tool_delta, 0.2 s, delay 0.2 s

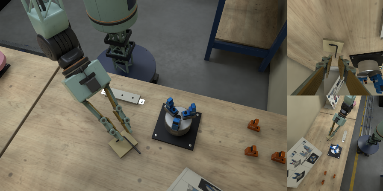R -114 700 302, 47 71 -52, 74 1 68, 24. Camera 778, -5 85 53, 100 6 0

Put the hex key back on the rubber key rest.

R449500434499501500546
